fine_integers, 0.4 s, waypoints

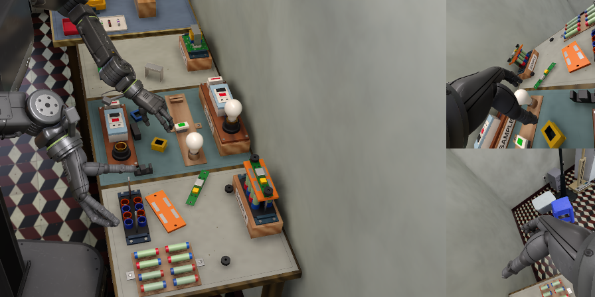R 425 -429 529, 92 0 -39, -19 -88 -44, 81, tips 13 -10 103, 18 89 104, 3 90 105, -11 90 102, -24 88 86. L 428 169 136, 31 -4 -95, -81 50 -29, 72, tips 13 3 104, 20 -82 106, 5 -81 105, -8 -34 55, -18 -33 50. Base. Camera 565 -1099 1339, 3 70 -71, 100 2 6
42498,-42902,52921,-23447,5949,-15502,8060,1253,-1036,10329,1775,8899,10427,330,8962,10528,-1055,8990,10218,-2363,8786,8575,42803,16887,13610,-14204,24950,-2842,7203,1293,298,10444,1963,-8191,10570,540,-8138,10522,-824,-3361,5548,-1804,-3298,4994,0,0,0

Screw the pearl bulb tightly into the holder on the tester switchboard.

42513,-42929,52912,-23441,5950,-15502,8060,1252,-1034,10329,1776,8898,10428,330,8961,10528,-1056,8989,10218,-2363,8785,8576,53234,17578,12174,-20144,21660,-2730,7241,1280,289,10446,2020,-8226,10547,543,-8196,10517,-826,-3363,5571,-1767,-3301,4976,-1,-1,-1
